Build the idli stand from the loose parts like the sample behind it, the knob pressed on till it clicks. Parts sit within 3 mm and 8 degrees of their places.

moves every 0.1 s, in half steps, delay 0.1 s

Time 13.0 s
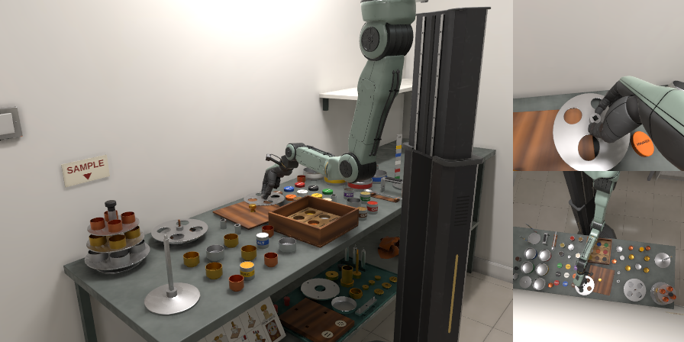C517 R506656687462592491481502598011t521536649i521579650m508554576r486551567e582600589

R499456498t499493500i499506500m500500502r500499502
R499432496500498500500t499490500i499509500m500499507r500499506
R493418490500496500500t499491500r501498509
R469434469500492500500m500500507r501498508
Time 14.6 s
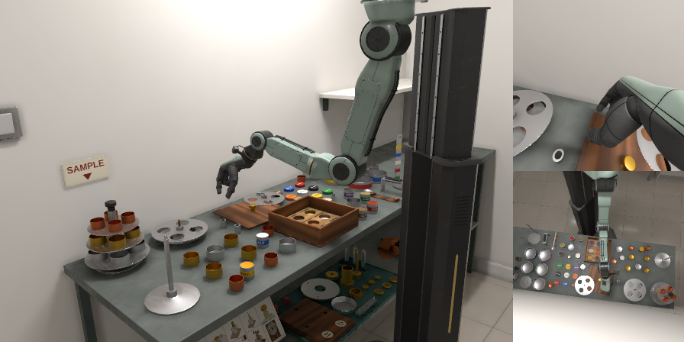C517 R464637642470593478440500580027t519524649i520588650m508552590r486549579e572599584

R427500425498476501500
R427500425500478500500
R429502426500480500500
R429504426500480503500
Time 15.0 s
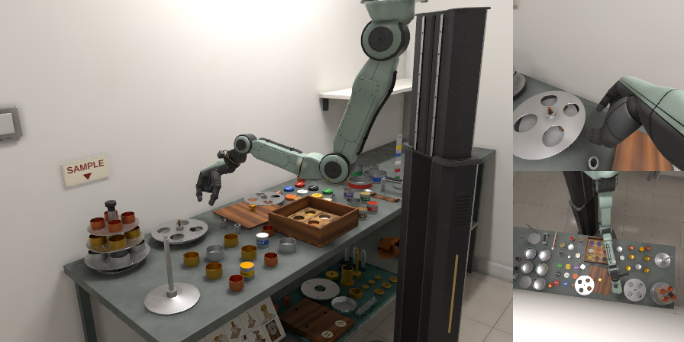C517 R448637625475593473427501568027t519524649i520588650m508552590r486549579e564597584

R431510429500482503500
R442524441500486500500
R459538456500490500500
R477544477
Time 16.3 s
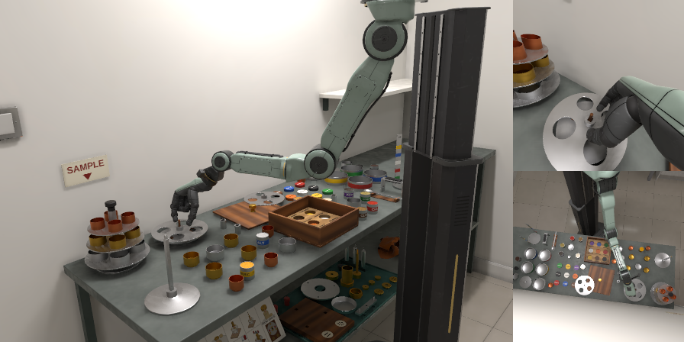C517 R431649607479593469417500556026t519525649i520588650m508552590r486549579e552592583

R494512492t500504500i501495500
R495510494t500504500i500495500
R498508497i500495500
R500506497500498500500t500504500i500495500
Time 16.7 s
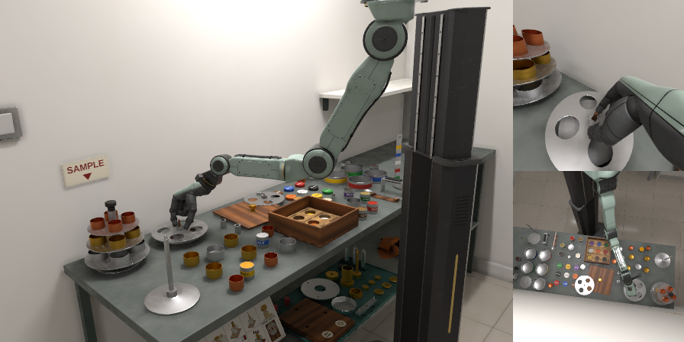C517 R429651605479593469417500556018t520530649i520582650m508552590r486549579e550592583

R500504497t500504500i501495500
R500504500t500504500i501495500
Rt500505500i500500499
Rt499505500i499501500
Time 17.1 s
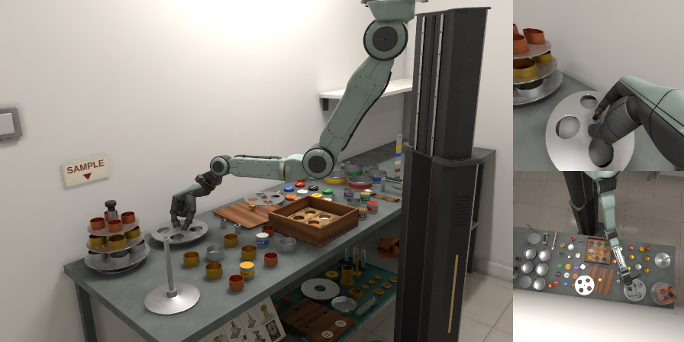C517 R429652605479593469417500555012t520534649i521578650m508552590r486549579e550592583

Rt499506500
Rt499504499i500496500m500500499
Rt500506498i501492498m500500497r500500498
Rt500507498i501491498m500499496r500500496
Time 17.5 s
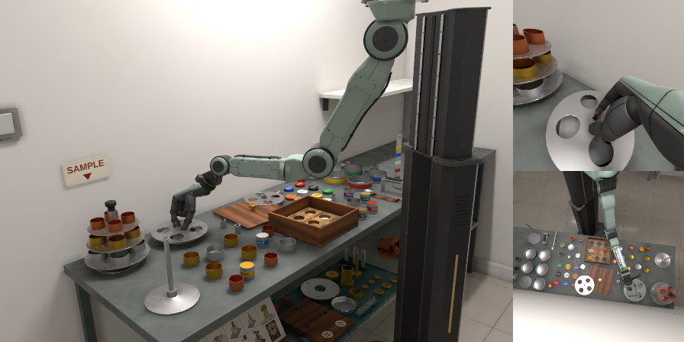C517 R430652605479593469417500555010t520536650i520579651m508553590r486549579e550592583

R500502500t500510497i501489497m500500496
R502500499t500511497m500500496r500500497
Rt501512497i502488497m500500496r500500497
Rt500508498i501492498m500500496r500500497
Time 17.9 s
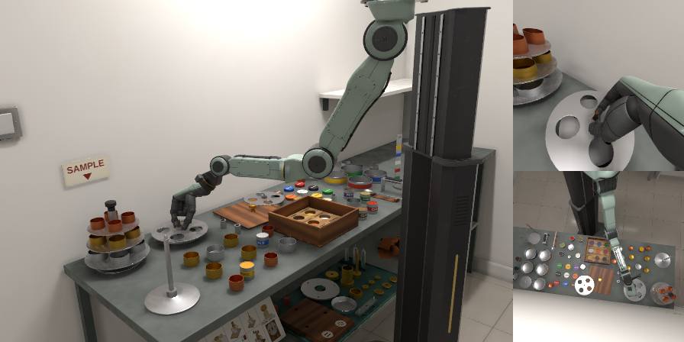C517 R429652605479593469417500555008t520537649i521577650m508553585r486549575e550592583

Rt500507499i501493499m500500496r500501497
Rm500500497r500501497
R500496500m500501498
R500484500r500501499
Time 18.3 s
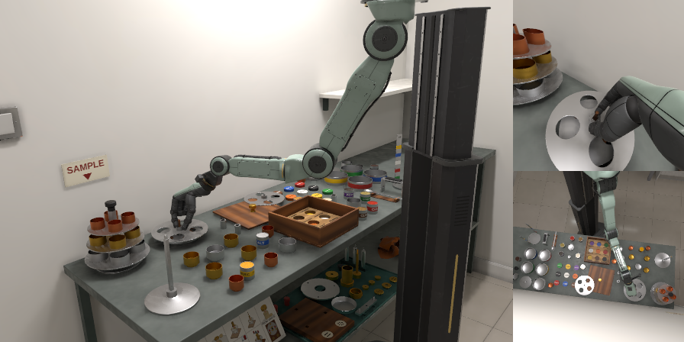C517 R429652605479593469417500555009t520537649i520577651m508553580r486550571e550592583

R500468500
R500454500t501507498
R500446500i501492498
R500442500t501509497i501490497m500500499r500500499
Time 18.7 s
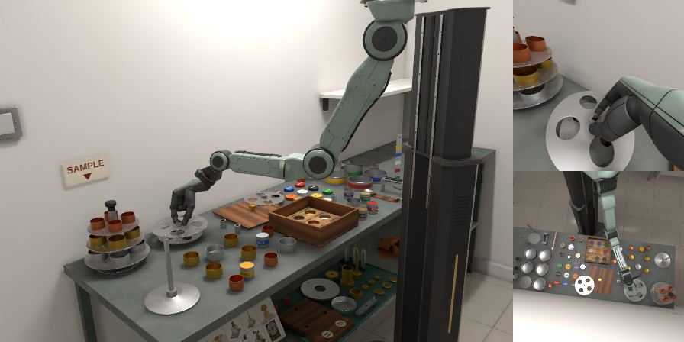C517 R430646605479593469417500556009t519537649i521577651m508553579r486551570e551592583

R499438498t502510497i502489497m500500498r500501498
R500426487t502512497i502488497
R502414473t502513497i502488497m500500498r500501498
R505414451t502515496i502486496
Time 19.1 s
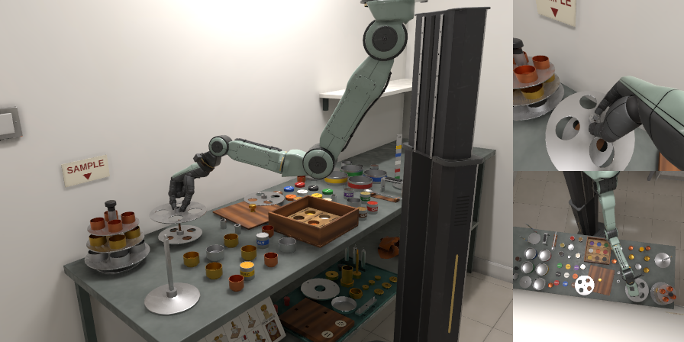C517 R430632604479593469417500556009t520537649i521576650m509554577r486551569e550592582

R508424428t502514496
R509444410
R511462399
R511476393
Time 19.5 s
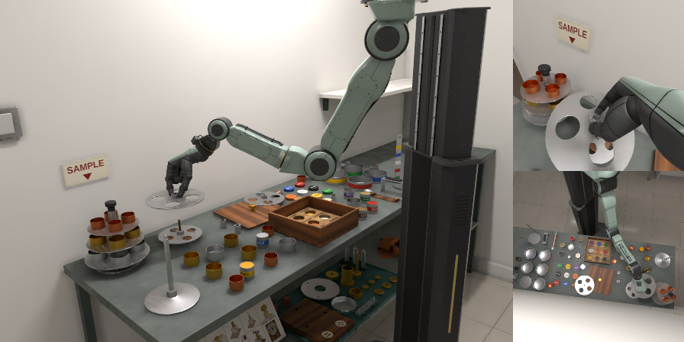C517 R431616589479593469417499556009t520537649i521576651m509554576r486552567e550593577

R513486392
R513488392
R511486393
R511486393
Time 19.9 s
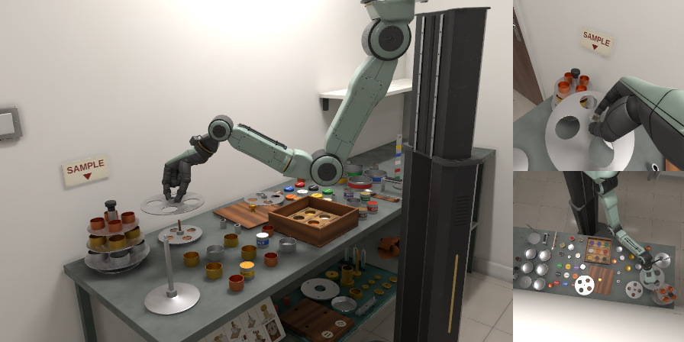C517 R434612565479593469417500556009t520537649i521576651m509554576r486552567e553594569

R511488393
R511488393498498501500
R511486393
R513486392499498498500
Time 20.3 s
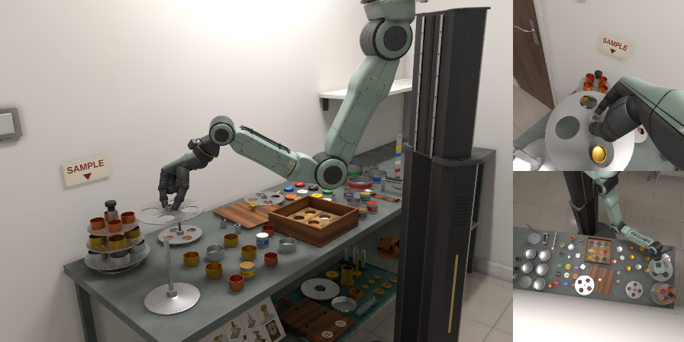C517 R437609542479593469417499555009t520537649i521576651m509554576r486552567e553594560

R511488393
R511496396
R510502404
R508510431
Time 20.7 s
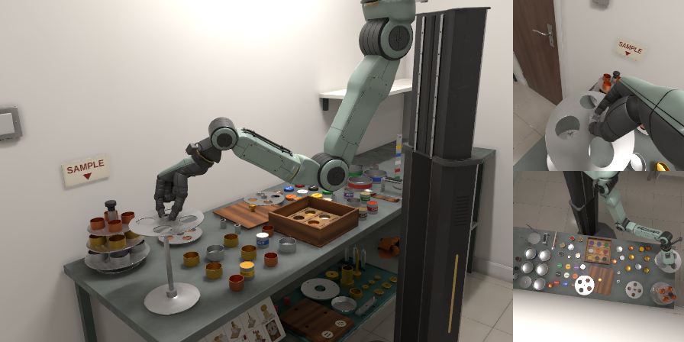C517 R439607518480593469416500555009t520537649i521576651m509554576r486552567e551592551

R505518461
R502512483
hold
hold
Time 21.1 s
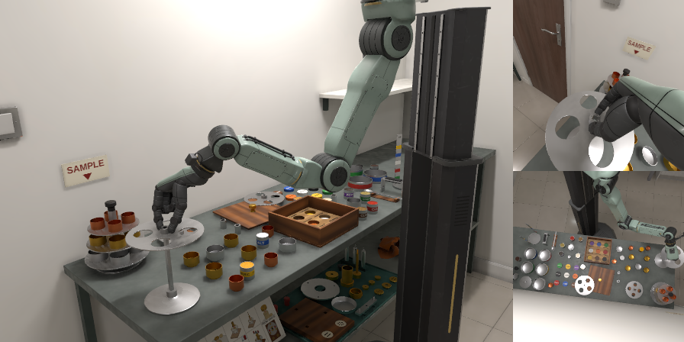C517 R441610507480593469416500555009t520537649i521576651m509554576r486552567e551591547

hold
hold
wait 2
R501500502
R498502501
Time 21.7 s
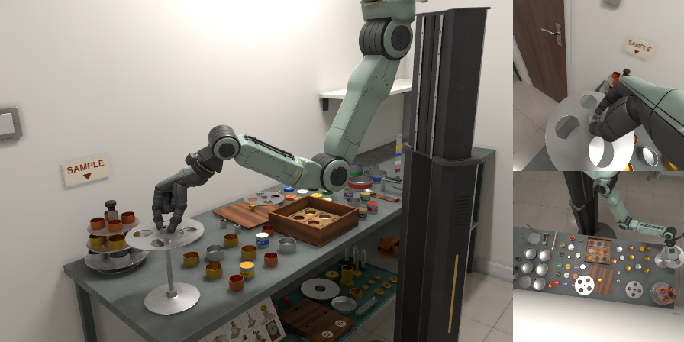C517 R441610507480593469416500555009t520537649i521576651m509554576r486552567e551591547

R497506500500500497500
R497508500501500494500
R496510501500500490500
R494510502500500487500
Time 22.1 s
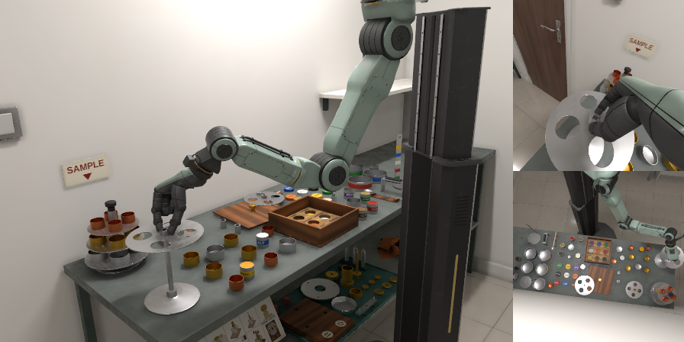C517 R440612507483593469416503555009t520537649i521576651m509554576r486552567e550591547

R496510501
R497508500
R500508500
R503504500
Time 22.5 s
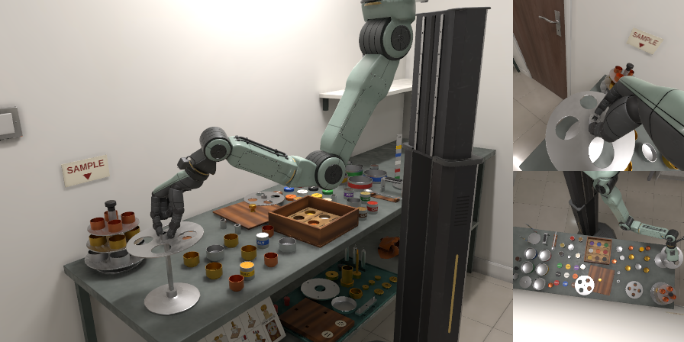C517 R440614507487594469417507555009t520537649i521576650m509554576r486552567e548589546

R506504501
R507504500500500503500
R504500499500500507500
R506500501500500510500
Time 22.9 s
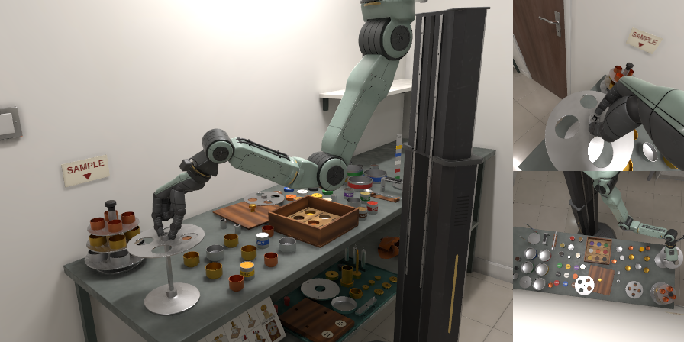C517 R440615507485594469416505555009t520537649i521576650m509554576r486552567e549590547

R504500499499500511500
R502502499499500508500
R500502500
R498502501
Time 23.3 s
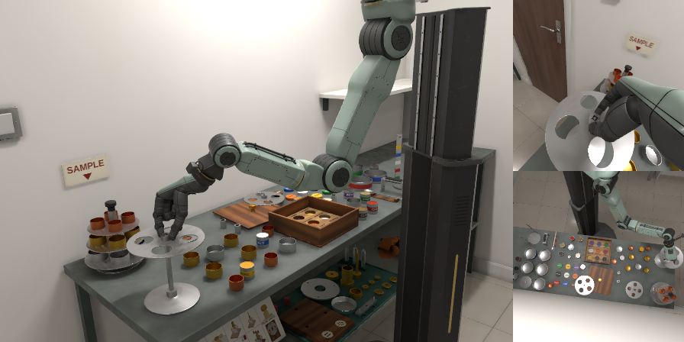C517 R441615507479593469416500555009t520537649i521576650m509554576r486552567e553592548

hold
hold
Rt502513497
hold
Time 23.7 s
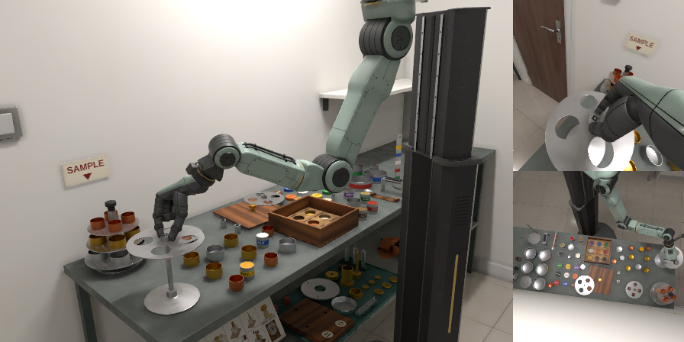C517 R440615507479593469416500555009t520537649i521576650m509554576r486552567e553592548

R500502500
R500520500
R502542499
R500558500
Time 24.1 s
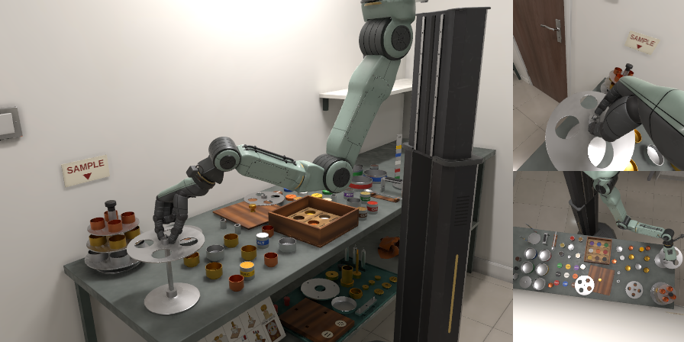C517 R440619507480593469416500555009t521537649i521576650m509554576r486552567e553592548

R500566500
R500570500
R500570500
R500568500
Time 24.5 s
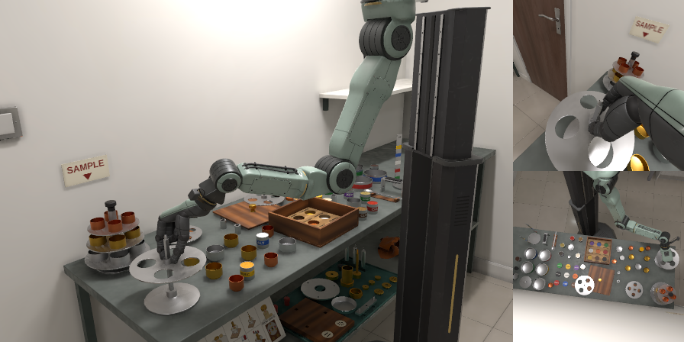C517 R440634507480593469416500555009t521537649i521576650m509554576r486552567e556594550

R500566500
R500560500
R500550500
R500534500
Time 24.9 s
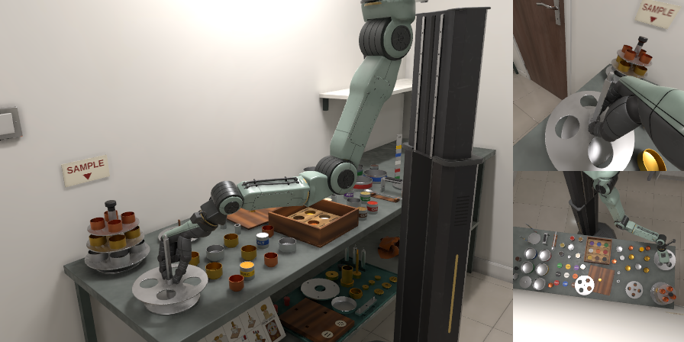C517 R440648507480593469416500555009t520537649i521576650m509554576r486552567e557594550

R500518500
R500508500
hold
hold
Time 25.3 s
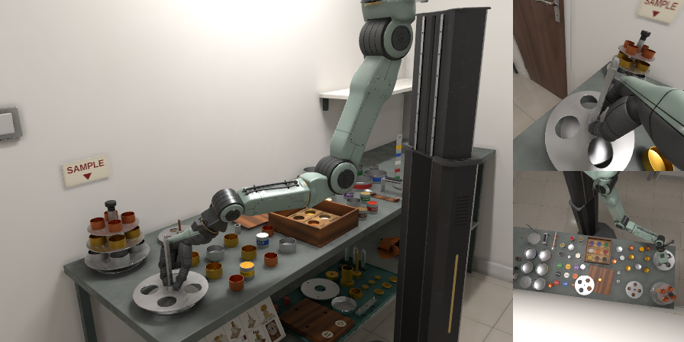C517 R440652507479593468416500555009t521537649i521576650m509554576r486552567e557594550

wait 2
Rt501507498i501493498
R500502500498500501500t500499500i500499500
Ri500501500
R500500500t500499500
R500498500i500501500
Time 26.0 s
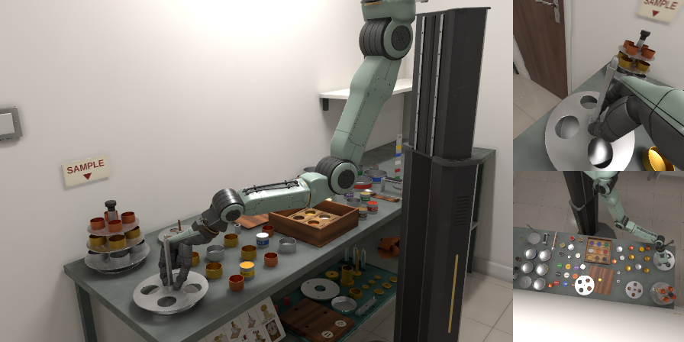C517 R440652507479592468416500555011t521535649i521577651m509554576r486552567e557594550

R501494502t500499500i500501500
R511484514t500495500i499505500m500500501r500500501
R523474533t500492499i499507499m500498504r500498505
R530466555500498500500t499491499i499508499m500498509r500497508
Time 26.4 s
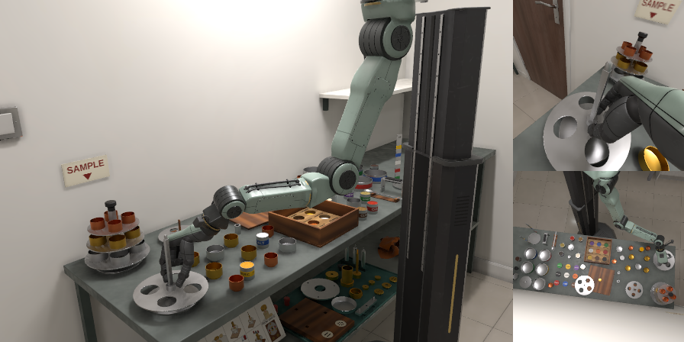C517 R442649510479592468416500555016t521532649i520581651m509553577r486552568e559595551

R531462574500494500500t499495500m500498509r500497508
R535474589500492500500i500502500m499500508r500499506
R537490598500490500500m499501505r500500504
R537500600500488500500m500501502
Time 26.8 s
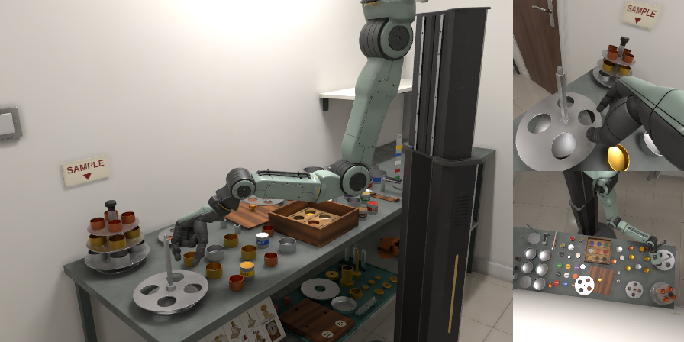C517 R449643527480592467414500551025t520525649i520587650m508551587r486548577e569599559

R537504600500488500500m500501502r500500502
R538506602502488499500
R537506600502486499500
R537506600502486499500
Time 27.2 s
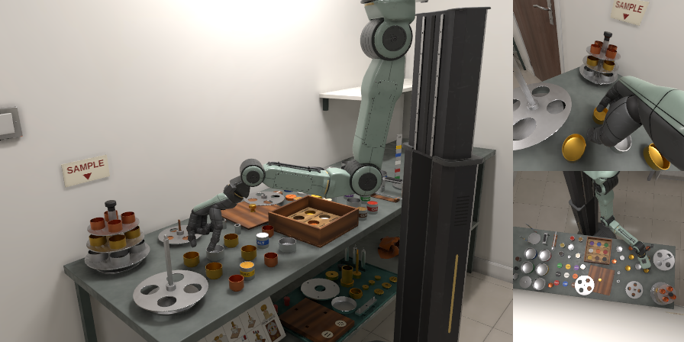C517 R458643549484592465409500542025t520525649i520587650m508552589r486548580e580602567

R537506600502486499500
R537504600500486500500
R537504600500486500500
R537504600502486499500
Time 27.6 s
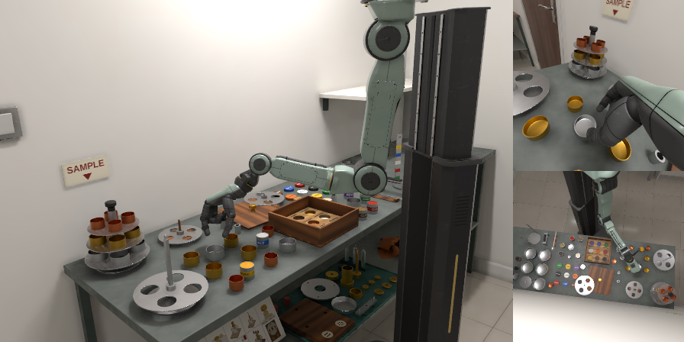C517 R466644572488592463405500532025t520525649i520587650m508552589r486549580e587603570

R537506600503486500500
R535508602503488500500
R537508600502488499500
R536512596502488499500
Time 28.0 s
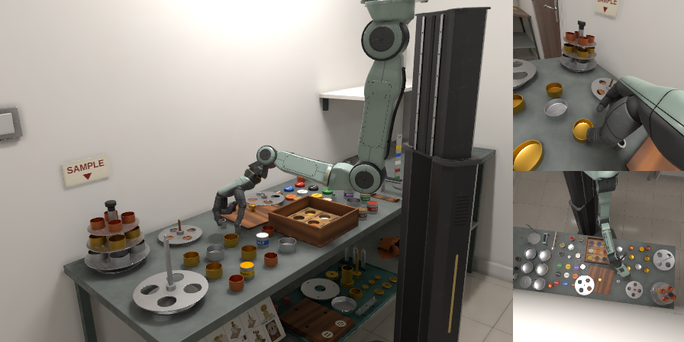C517 R474645594491592463402499522025t520525649i520587650m508552589r486549580e586603572

R531518587502490499500
R523522563
R512526536502496499500
R505518514
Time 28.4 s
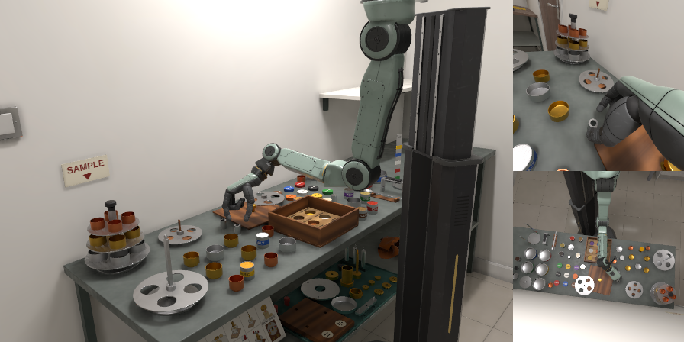C517 R480650611493592462401499516025t520525649i520587650m508552589r486549580e582602578

R502504503502500499500
hold
hold
hold
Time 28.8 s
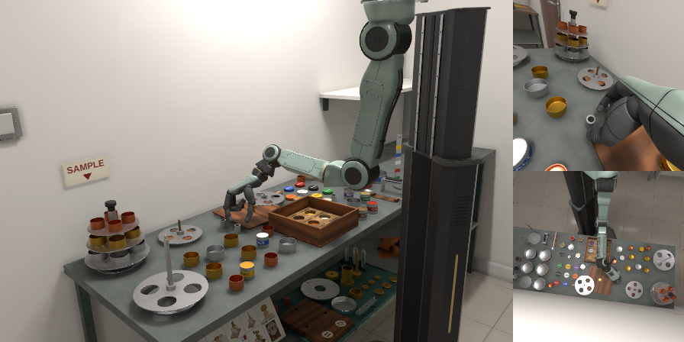C517 R481651612494593463401499515025t520525649i520587650m508552589r486549580e582602579

R496510495t500503500i500499500
R496520491t500506500i500496500
R497520490
R498516491t500505500i500496500
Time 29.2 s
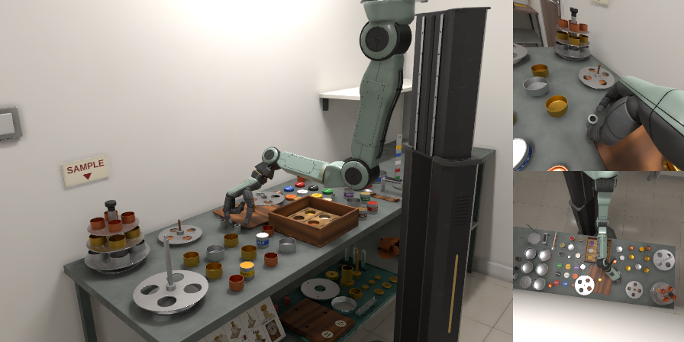C517 R480654610494593463401500515020t520529649i520585650m508552589r486549580e582602578

R498512494t499505500i500496500
R499510496t499505500i500496500
R500508497t500505500i501495500
R499506498t500505500i500495500
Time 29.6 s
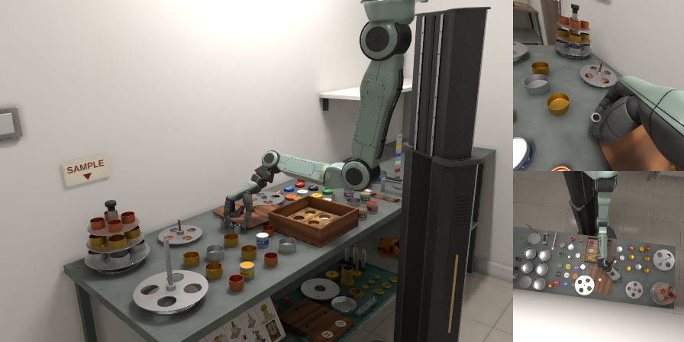C517 R480656609494593463401500515012t519535649i520581650m508552590r486549580e582602578

Rt500505500i500495500
Rt500505500i500495500
Rt500502499i500498499
Rt501506498i501494498m500500498r500500498
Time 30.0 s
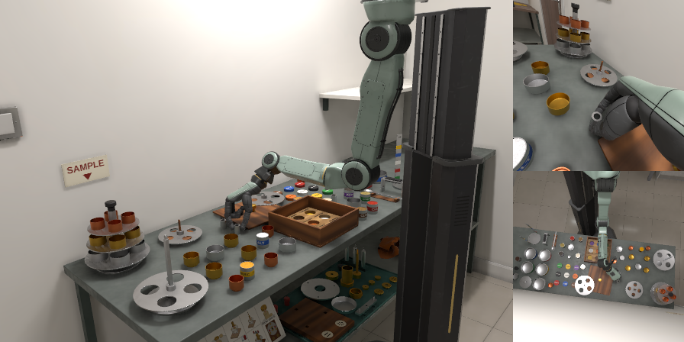C517 R480657609494593463401499515006t519539649i521577651m508552590r486549580e582602578

Rt502511496i502489497m500499496r500500496
Rt502513496i502488497
R500498500t501512496m500500496r500500496
R500484500m500500496r500500497
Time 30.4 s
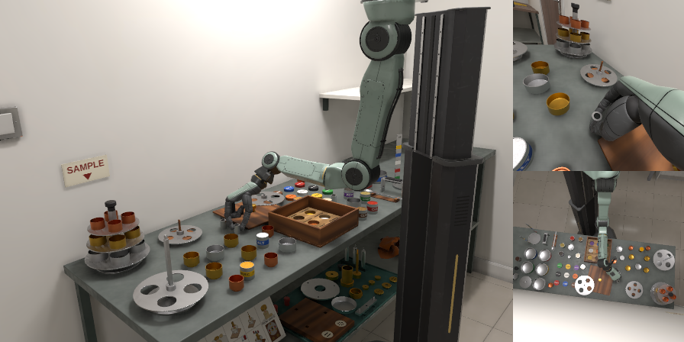C517 R480657609494593463401499515004t520541648i521576650m508552586r486549576e582602578

R500466497m500500496r500500497
R494454482m500500496r500501497
R485448461
R476448435t502511497m500500496r500501497
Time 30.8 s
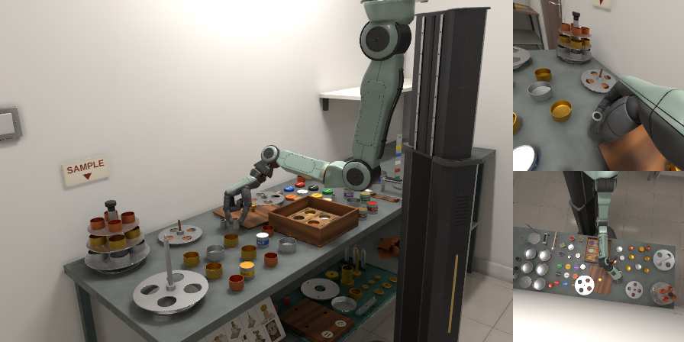C517 R479649606494593463401499515004t519541648i521576650m508552581r486549572e582602577

R467450417
R462452408m500501497r500501497
R463456405
R463458405
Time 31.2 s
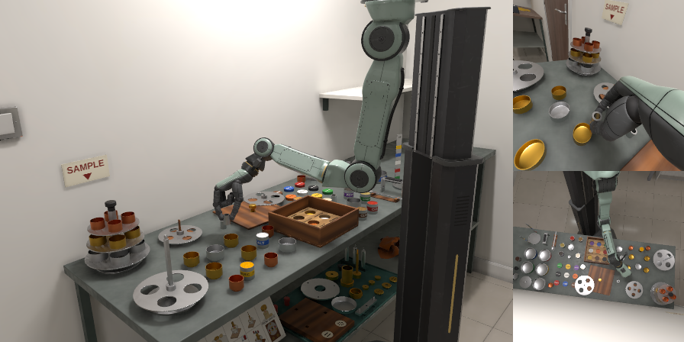C517 R472638588494593464401500515004t519541648i521576650m508553577r486550569e583602574

R464458407m500501499r500501499
R464458407
R463458405
R461458406
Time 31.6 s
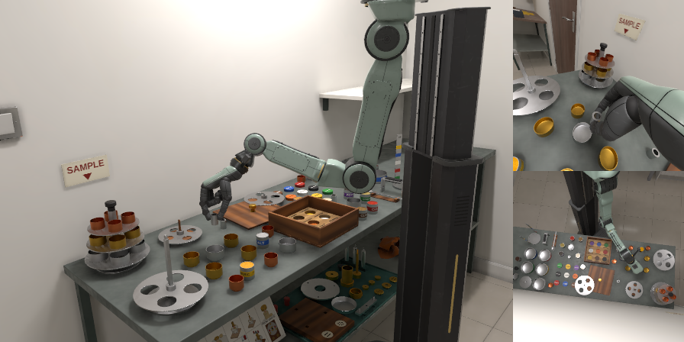C517 R464629567494593464401500515005t519541648i521576650m508554576r486551568e579602572

R462460408
R464458407
R463458405
R463458405
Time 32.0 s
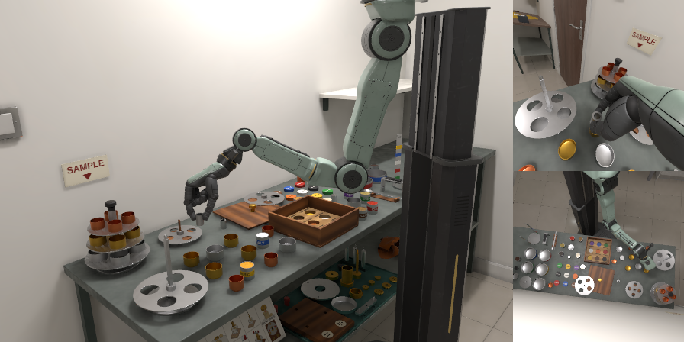C517 R455620546494593463401500515005t519541648i521576650m508554576r486551568e571600569

R463458405
R463458405
R464460407t503511497
R465464408
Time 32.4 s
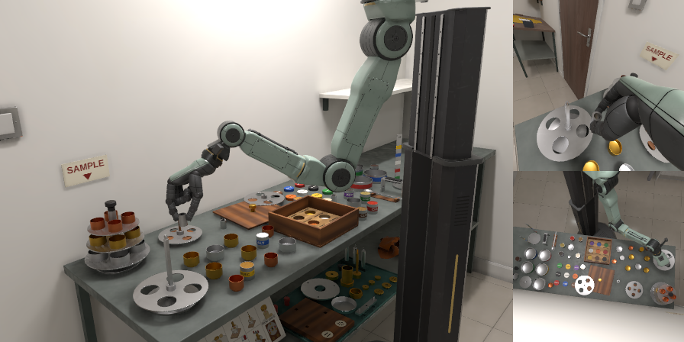C517 R447611525494593463401500515005t519541648i521576650m508554576r486551568e559596562

R467474414
R473492435
R484506459
R494508482
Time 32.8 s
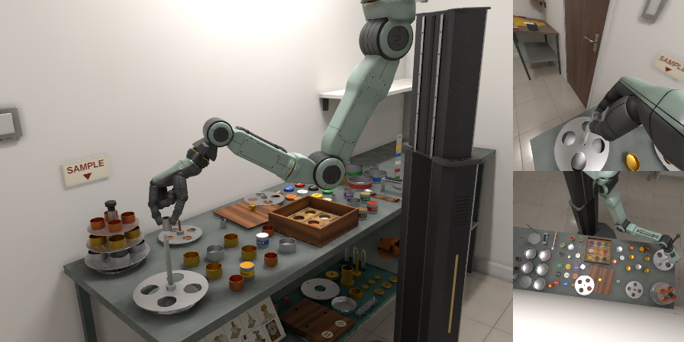C517 R441607508494593463401500515005t520541648i521576650m508554576r486551568e549591554

hold
hold
hold
hold
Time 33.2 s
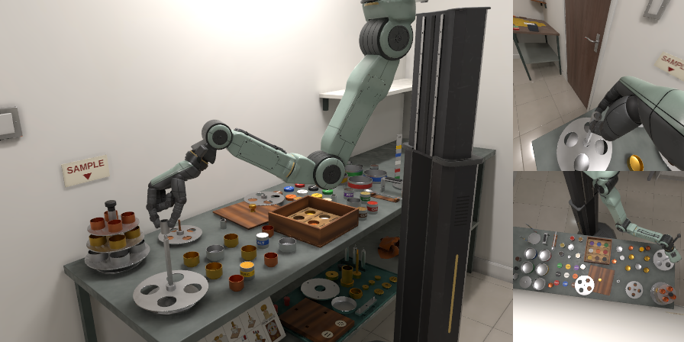C517 R440608507494593463401500515005t520541648i521576650m508554576r486551568e549591553

hold
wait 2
R500502500
R500508500501500502500
R500514500
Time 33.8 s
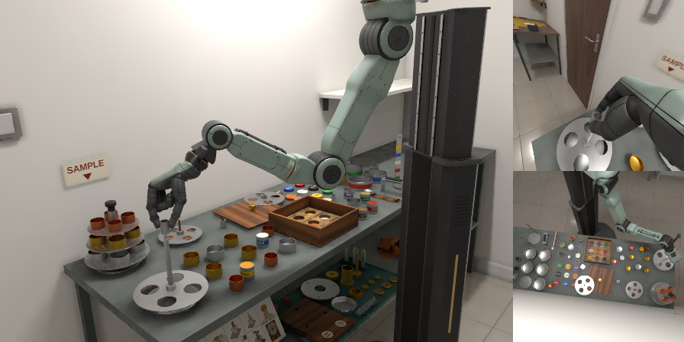C517 R440608507494593463401499515005t520541648i521576650m508554576r486551568e549591553

R500516500
R501516502
R501516502
R500514500
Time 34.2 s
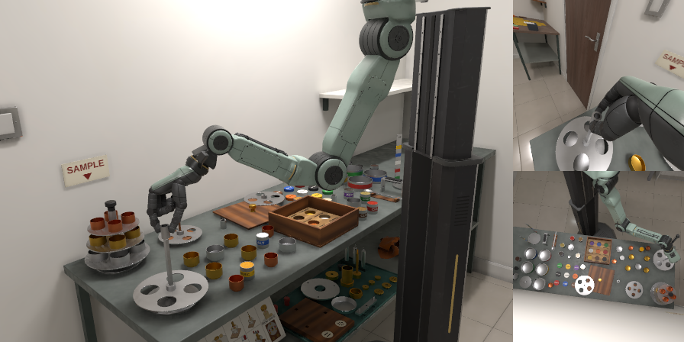C517 R440612507493593464401499515005t520541648i521576650m508554576r486551568e550592553

R502508499
hold
R500500500
hold
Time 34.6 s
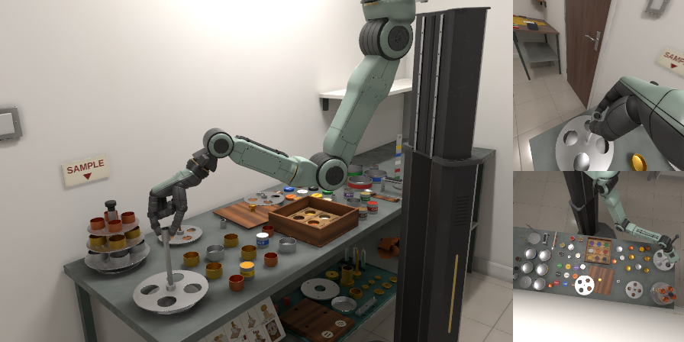C517 R440613507493593464401499515005t520541648i521576650m508554576r486551568e551592554

R500502500
R500518500
R500538500
R500552500
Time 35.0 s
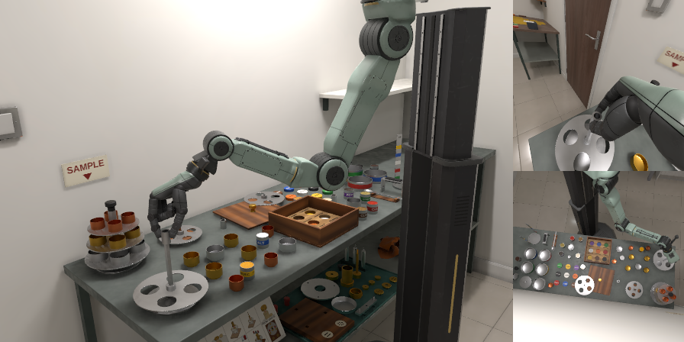C517 R440616507493593464401499515005t520541648i521576650m508554576r486551568e551592554

R500560500
R501564502
R501564502
R500562500
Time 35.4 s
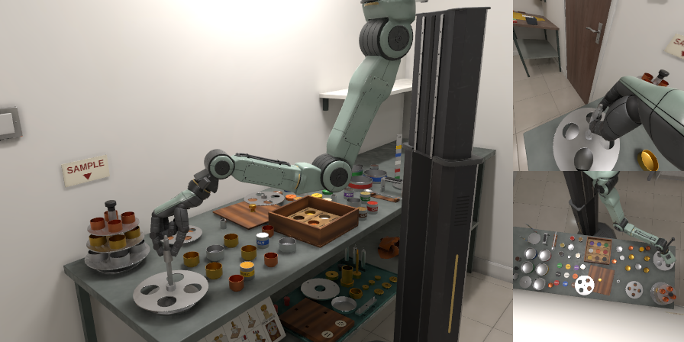C517 R440630507494593464401499515005t520541648i521576650m508554576r486551568e554594555

R500560500
R500552500i501487496
R501542502
R501528502
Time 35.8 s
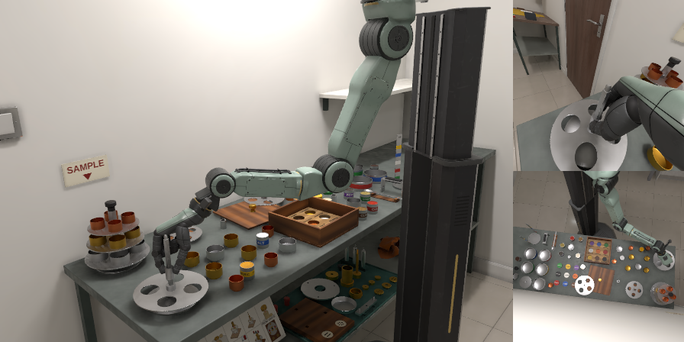C517 R440642507493593464401499515005t520540648i521576650m508554576r486551568e556595555

R500518500
hold
hold
hold
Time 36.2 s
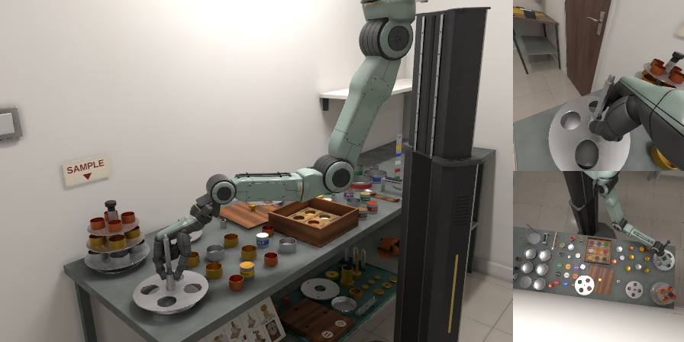C517 R440645507493593464401499515005t520540648i521576650m508554576r486551568e556595555

hold
Rt501506499i501494499
R501500502497500500500t500501500i500499500
Rt500499500i500501500
R500498500500500500500
Rt500499500i500501500
